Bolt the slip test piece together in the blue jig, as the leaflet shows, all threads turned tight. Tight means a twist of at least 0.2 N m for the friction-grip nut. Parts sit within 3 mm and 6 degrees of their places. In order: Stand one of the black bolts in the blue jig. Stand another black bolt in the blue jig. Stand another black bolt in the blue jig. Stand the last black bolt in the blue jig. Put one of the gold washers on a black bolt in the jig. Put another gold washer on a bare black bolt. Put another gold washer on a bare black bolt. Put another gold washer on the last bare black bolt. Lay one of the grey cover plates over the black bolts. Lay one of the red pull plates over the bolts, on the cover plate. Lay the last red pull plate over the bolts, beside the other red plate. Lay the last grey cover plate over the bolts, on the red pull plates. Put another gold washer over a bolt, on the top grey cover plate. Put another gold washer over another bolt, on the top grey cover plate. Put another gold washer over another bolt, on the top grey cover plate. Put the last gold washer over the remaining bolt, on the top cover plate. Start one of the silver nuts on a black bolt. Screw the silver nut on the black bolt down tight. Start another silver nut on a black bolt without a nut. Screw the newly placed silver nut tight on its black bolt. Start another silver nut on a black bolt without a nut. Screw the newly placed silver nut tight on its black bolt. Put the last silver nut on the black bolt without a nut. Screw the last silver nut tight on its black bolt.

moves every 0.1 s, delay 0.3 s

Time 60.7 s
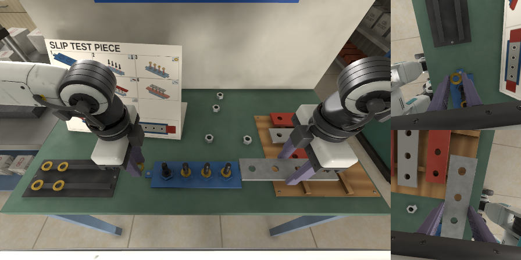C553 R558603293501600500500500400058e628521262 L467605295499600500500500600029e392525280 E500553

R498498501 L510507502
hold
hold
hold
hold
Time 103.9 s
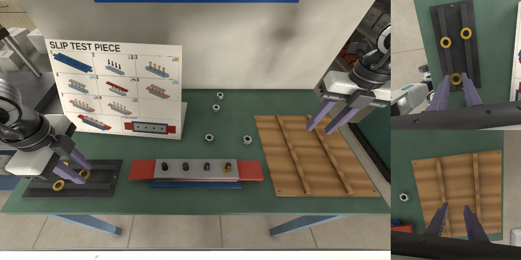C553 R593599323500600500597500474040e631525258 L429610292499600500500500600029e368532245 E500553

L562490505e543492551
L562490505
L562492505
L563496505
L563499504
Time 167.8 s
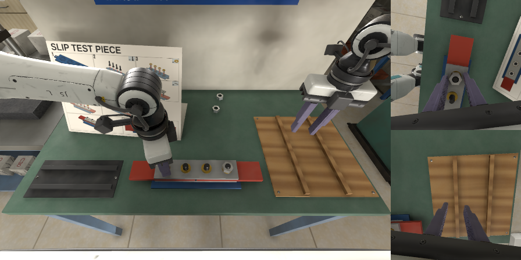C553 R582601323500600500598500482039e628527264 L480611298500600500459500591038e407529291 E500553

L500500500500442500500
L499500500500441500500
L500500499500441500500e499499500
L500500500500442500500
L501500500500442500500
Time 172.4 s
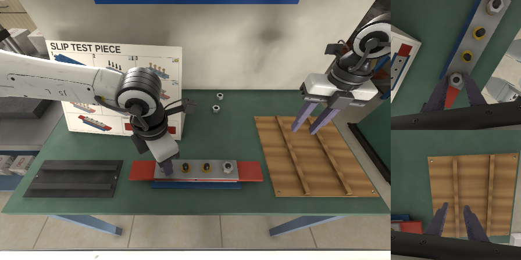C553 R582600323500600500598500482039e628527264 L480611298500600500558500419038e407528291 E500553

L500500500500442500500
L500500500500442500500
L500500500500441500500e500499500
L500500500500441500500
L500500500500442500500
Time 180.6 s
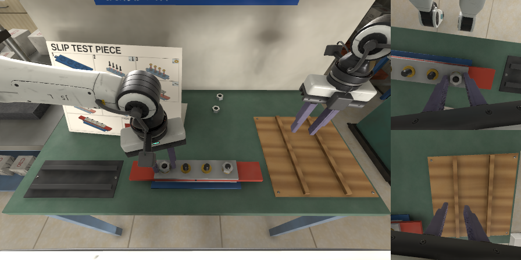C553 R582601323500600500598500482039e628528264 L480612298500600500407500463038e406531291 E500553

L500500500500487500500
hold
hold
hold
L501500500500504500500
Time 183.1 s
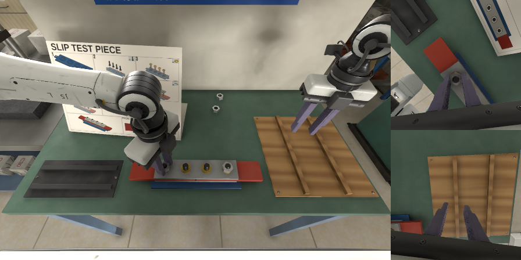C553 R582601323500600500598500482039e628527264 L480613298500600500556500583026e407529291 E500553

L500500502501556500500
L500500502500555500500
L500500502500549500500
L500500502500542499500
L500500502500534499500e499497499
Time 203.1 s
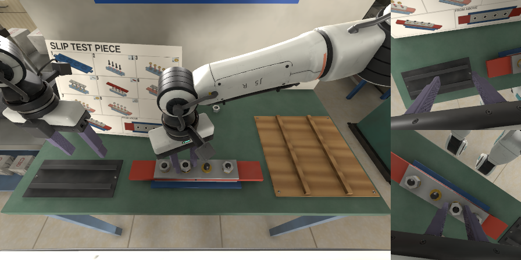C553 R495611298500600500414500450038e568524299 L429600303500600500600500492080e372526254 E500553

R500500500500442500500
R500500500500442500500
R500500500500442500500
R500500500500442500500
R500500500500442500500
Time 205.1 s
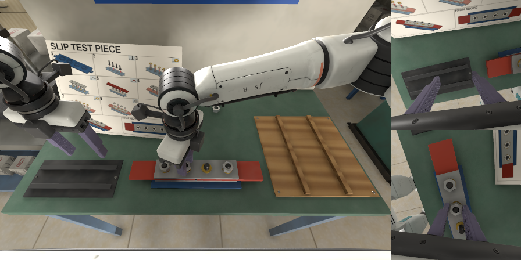C553 R495611298500600500538500593033e569529300 L429600303500600500600500492080e372526254 E500553

R500500500500546500500
R500500500500556500500
R500500500500558500500
R500500500500558500500
R500500500500558500500
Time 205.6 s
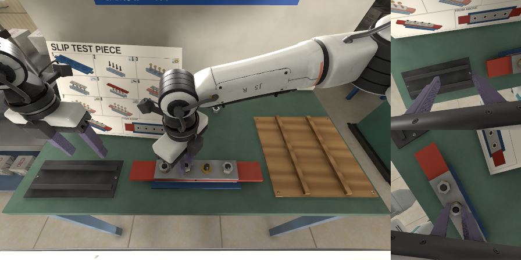C553 R495612298500600500567500574026e569528300 L429601303500600500600500492080e372526255 E500553

R500500500500559500500e499498500
R500500500500559500500
R500500500500558500500
R500500500500558500500e499497500
R500500500500558500500
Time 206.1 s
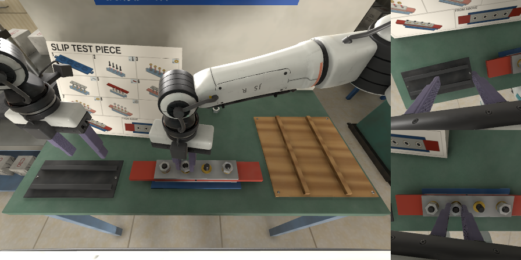C553 R495612298500600500597500474026e568528300 L429601303500600500600500492080e372526255 E500553

R500500500500558500500
R500500500500558500500e500496499
R500500500500559500500
R500500500500559500500
R500500500500558500500
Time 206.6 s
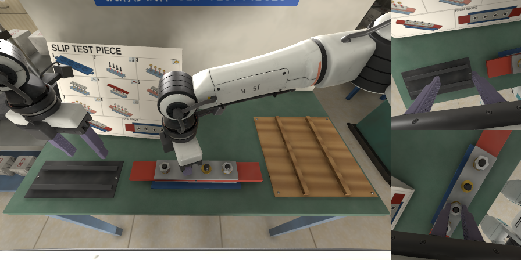C553 R495612298500600500522500403026e568528300 L429602303500600500600500492080e372526255 E500553

R500500500500558500500
R500500500500558500500
R500500500500558500500
R500500500500558500500
R500500500500559500500
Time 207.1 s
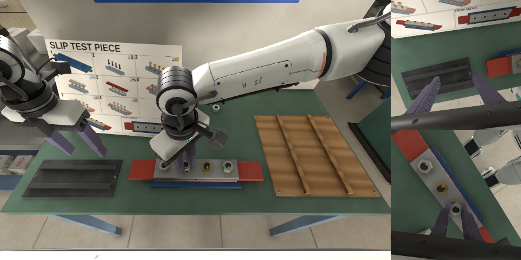C553 R495610298500600500424500435026e567524299 L429599303500600500600500492080e372526254 E500553

R500500500500559500500
R500500500501558500500
R500500500501554500512e498494500
R500500500500534500500
R500500500500512500500
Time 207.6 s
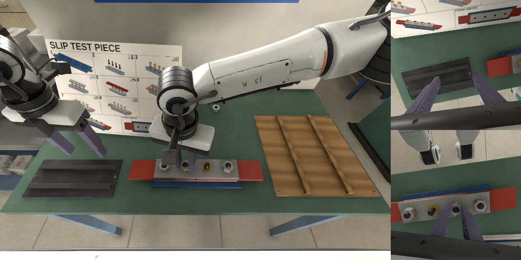C553 R495610298500600500404500528026e567523299 L429600303500600500600500492080e372526254 E500553

R500500500500502500500
hold
hold
hold
hold
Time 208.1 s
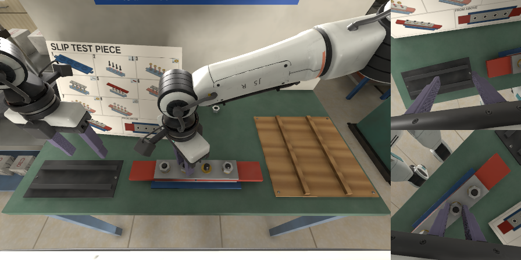C553 R495612298500600500439500579038e567523299 L429601303500600500600500492080e372526255 E500553

R500500500500476500500
R500500500500451500500
R500500500500442500500
R500500500500442500500
R500500500500442500500
R500500500500442500500e501500500
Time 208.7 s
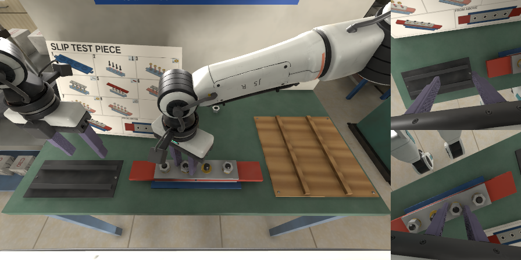C553 R495612298500600500415500553038e567524299 L429601303500600500600500492080e372526255 E500553

R500500500500442500500
R500500500500442500500
R500500500500442500500
R500500500500442500500
R500500500500442500500
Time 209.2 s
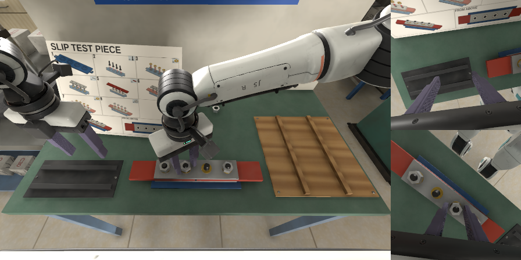C553 R495612298500600500420500440038e567525299 L429601303500600500600500492080e372526254 E500553

R500500500500442500500
R500500500500441500500
R500500500500441500500e500500500
R500500500500442500500
R500500500500442500500
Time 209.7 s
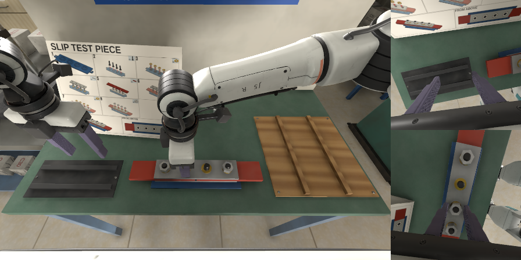C553 R495612298500600500505500400038e568527299 L429601303500600500600500492080e372526254 E500553

R500501500500442500500
R500500500500442499500
R500500500500442499500
R500500500500442500500
R500500500500442500500
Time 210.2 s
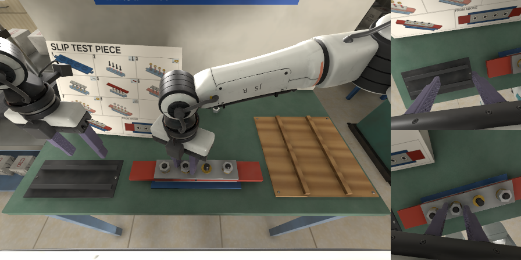C553 R495612298500600500595501468038e569528299 L429601303500600500600500492080e372526254 E500553

R500500500500442500500
R499500500500442500500e499499500
R500500500500446500462
R500500500500466500500
R500500500500487500500
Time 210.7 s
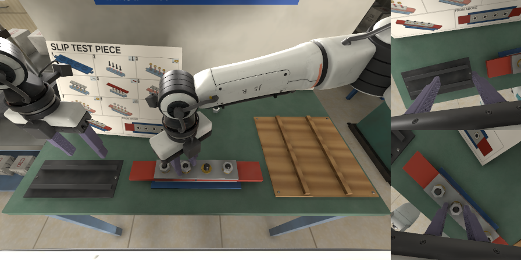C553 R495612298500600500572500569038e569529300 L429601303500600500600500492080e372526255 E500553

hold
hold
hold
R500500500500504500500
R500500500500524500500
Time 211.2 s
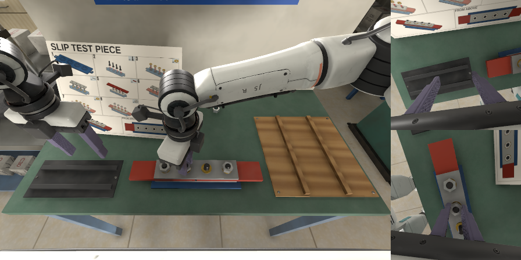C553 R495612298500600500537500593026e569529300 L429601303500600500600500492080e372526254 E500553

R500500500500546500500
R500500500500557500500
R500500500500558500500e498497500
R500500500500558500500
R500500500500558500500
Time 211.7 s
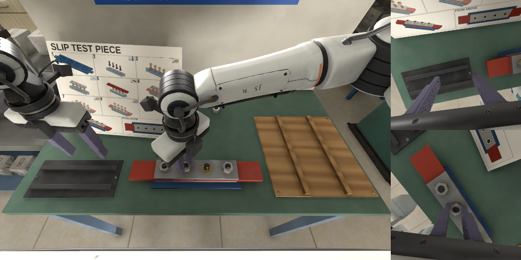C553 R495612298500600500575500566026e569529300 L429601303500600500600500492080e372526255 E500553

R500500500500559500500
R500500500500559500500e499497500
R500500500500558500500
R500500500500558500500
R500500500500558500500
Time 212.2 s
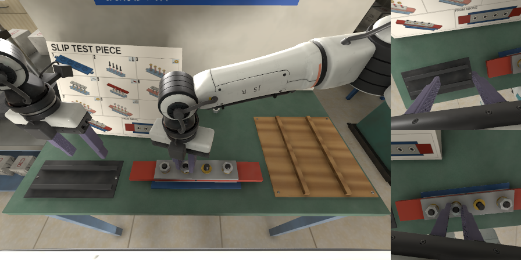C553 R495612298500600500593500464026e568529300 L429601303500600500600500492080e372526255 E500553

R500500500500558500500e499495499
R500500500500559500500
R500500500500559500500
R500500500500558501500
R500500500500558501500
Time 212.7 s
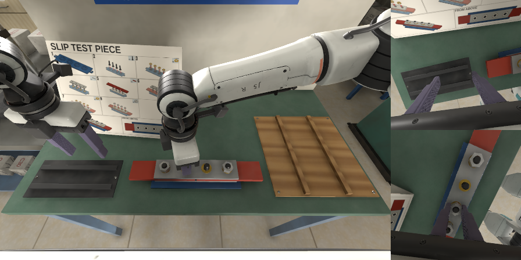C553 R495611298500600500512500401026e568525300 L429600303500600500600500492080e372525255 E500553

R500500500500558500500
R500500500500558500500
R500500500500558501500
R500500500500559500500
R500500500500559500500
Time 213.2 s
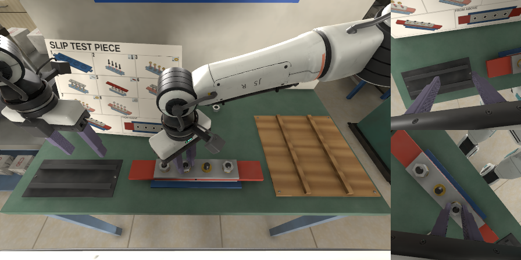C553 R495611298500600500417500444026e567524299 L429599303500600500600500492080e372526254 E500553

R500500500500558500500
R500500500500558500500e499494500
R500500500501554500512
R500500500501534500500
R500500500500513500500
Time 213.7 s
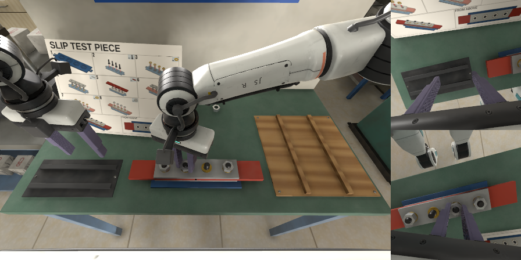C553 R495611298500600500412500548026e567524299 L429600303500600500600500492080e372526254 E500553

hold
hold
hold
R500500500500495500500
R500500500500475500500
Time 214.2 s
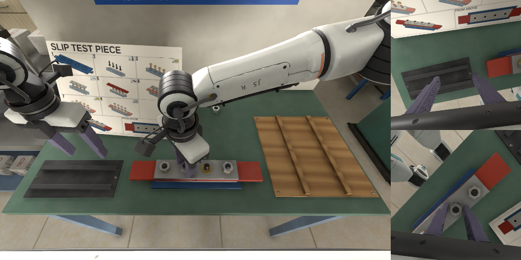C553 R495612298500600500439500579038e567523299 L429601303500600500600500492080e372526255 E500553

R500500500500454500500
R500500500500444500500
R500500500500442500500
R500500500500442500500
R500500500500442500500
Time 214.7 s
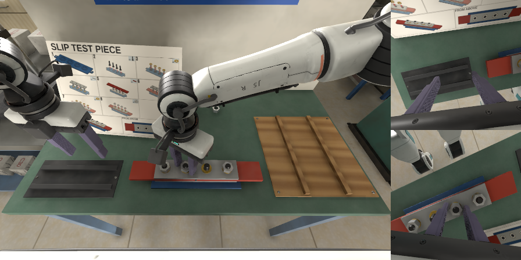C553 R495612298500600500410500544038e567524299 L429601303500600500600500492080e372526255 E500553

R500500500500442500500
R500500500500442500500e500500500
R500500500500442500500
R500500500500441500500
R500500500500441500500
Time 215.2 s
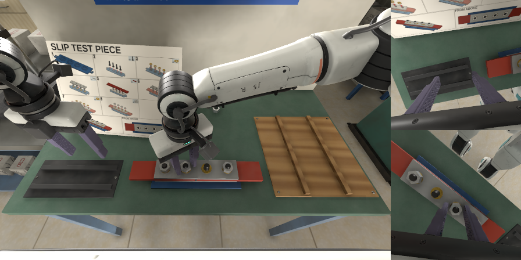C553 R495612298500600500414500450038e568526299 L429601303500600500600500492080e372526255 E500553

R500500500500442500500
R500500500500442500500
R500500500500442500500
R500500500500442500500
R500500500500442500500
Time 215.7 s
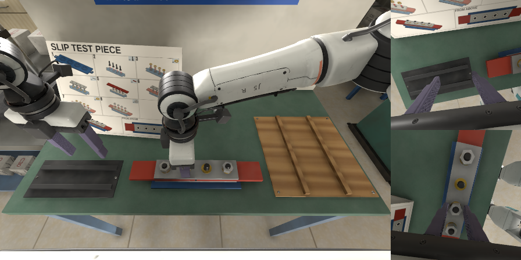C553 R495612298500600500516500401038e568527299 L429601303500600500600500492080e372526255 E500553

R500500500500442499500e499498500
R500500500500442499500
R500500500500442500500
R500500500500442500500
R500500500500442500500
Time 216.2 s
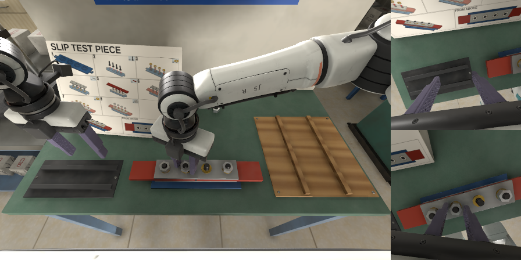C553 R495612298500600500595500468038e568528300 L429601303500600500600500492080e372526254 E500553

R500500500500442500500
R500500500500442500500
R500500500500445499462
R500500500500466499500
R500500500500488500500
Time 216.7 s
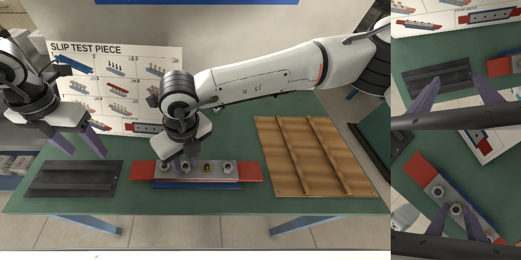C553 R495612298500600500572500569038e569529300 L429601303500600500600500492080e372526255 E500553

R500500500
hold
hold
hold
hold
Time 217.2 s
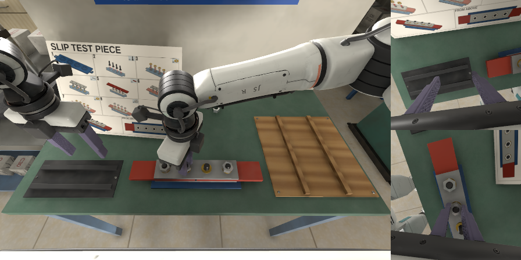C553 R495612298500600500538500593026e568529300 L429601303500600500600500492080e372526255 E500553

R499500500500523500500e499497500
R499500500500547500500
R500500500500555500500
R500500500500556500500
R500500500500556500500
R500500500500556500500e499497500
R500500500500556500500
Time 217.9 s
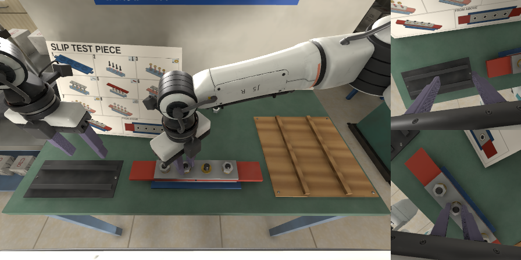C553 R495612298500600500580500559026e568529300 L429601303500600500600500492080e372526255 E500553

R500500500500557500500
R500500500500557500500
R500500500500556500500
R500500500500556500500e499495499
R500500500500556500500
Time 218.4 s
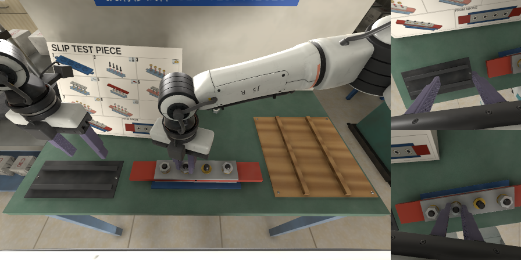C553 R495613298500600500591500459026e568529300 L429602303500600500600500492080e372526255 E500553

R500500500500556500500
R500500500500557500500
R500500500500557500500
R500500500500556500500
R500500500500556500500
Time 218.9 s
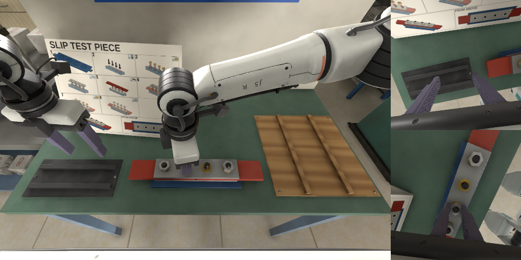C553 R495611298500600500510500401026e568525299 L429599303500600500600500492080e372526254 E500553

R500500499500556500500
R500500499500556500500
R500500499500556500500
R500500499500557500500
R500500499500555500500
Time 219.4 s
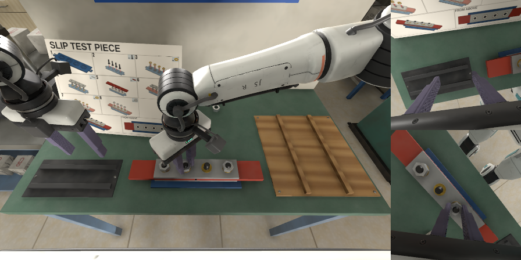C553 R495611298500600500425500434026e568525299 L429599303500600500600500492080e372526254 E500553

R500500499500549500500
R500500499500542500500e499495500
R500500499500534500500
R500500499500528500500
R500500500500523500500
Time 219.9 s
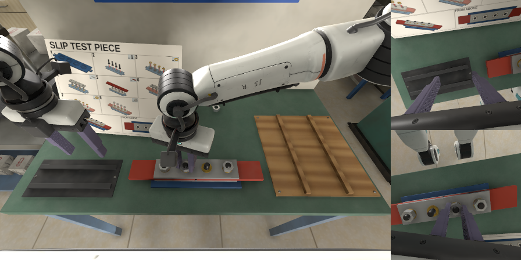C553 R495611298500600500408500538026e567524299 L429599303500600500600500492080e372526254 E500553

R500500500500519500500
R501500500500511500500
R500500500500505500500
hold
hold
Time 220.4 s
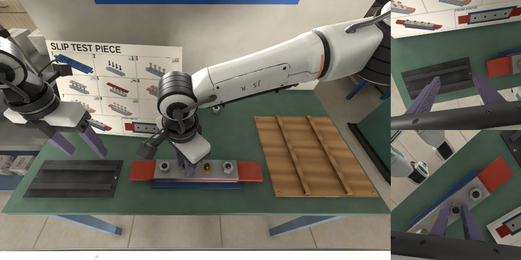C553 R495612298500600500435500576029e567524299 L429601303500600500600500492080e372526254 E500553

R501500500499501500511
hold
R501500500500501500500
hold
R500499501
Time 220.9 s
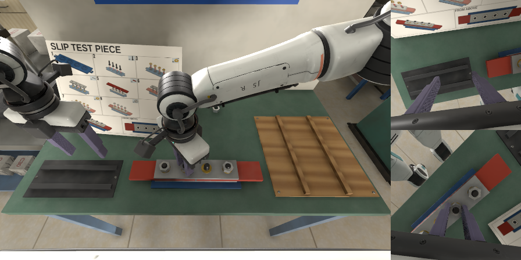C553 R495612298500600500438500578029e567524299 L429600303500600500600500492080e372526254 E500553

R499491500
R500482500500499500500
R502479503500495500500
R504482506499488500500
R509490512499474501500
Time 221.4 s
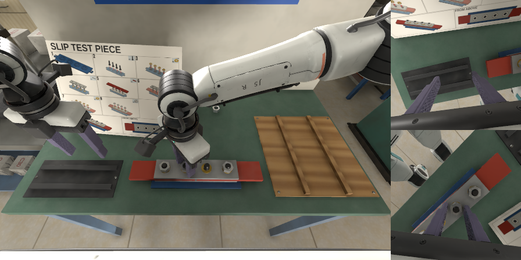C553 R495612298500600500439500579040e567523299 L429600303500600500600500492080e372526254 E500553

R514497518498461501500
R518501523498452501500
R519502525498447501500
R521505526498444500500
R521507526498443500500
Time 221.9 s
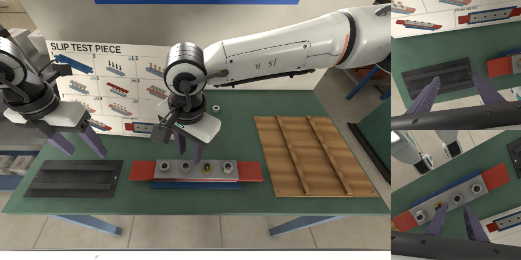C553 R499603303499600498414500551040e573521298 L429600303500600500600500492080e372526255 E500553

R521509526498444499500
R522509527498444498500
R522509526498444498500e501504500
R520508527499443498500e500501500
R516507531500443498500
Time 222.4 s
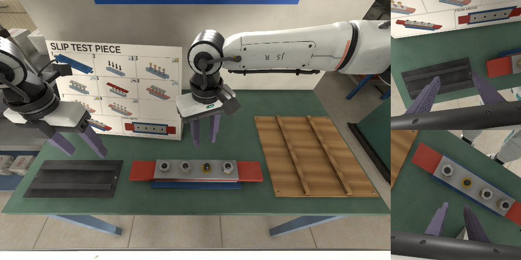C553 R510606317503600494411500453040e578527298 L429600303500600500600500492080e372526254 E500553

R510507534500444497500
R507507536500444497500
R506507536501444497500
R505507537502444498500
R504507537502444498500
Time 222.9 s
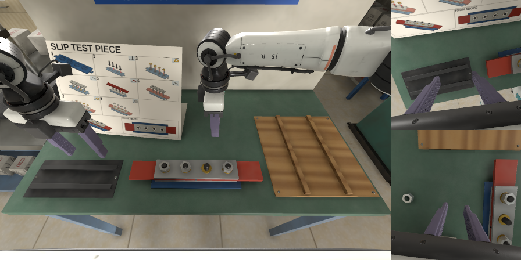C553 R519610331510599499486500401040e577529299 L429600303500600500600500492080e372526254 E500553

R503506537502444498500
R503506536503444499500
R502506535503445499500
R502506532503449499500
R501505525502460500500
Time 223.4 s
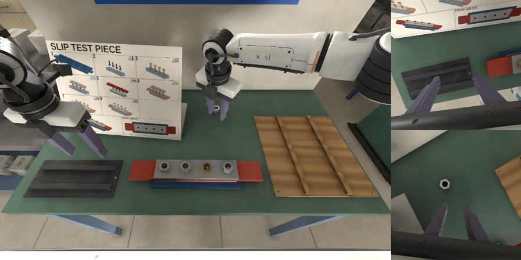C553 R522615353508599513585500447040e574533299 L429600303500600500600500492080e372526254 E500553

R501503517502472500500
R500501508502485500500
R500500503
hold
R500500500
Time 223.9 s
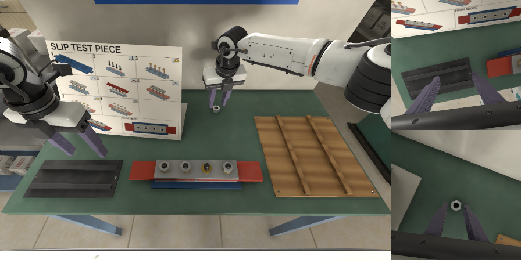C553 R523617368495598519597500525040e574537299 L429600303500600500600500492080e372526254 E500553

R500501500
R500507500500503500500
R500514500499505500500
R500517501500504500500
R500516501500502500460
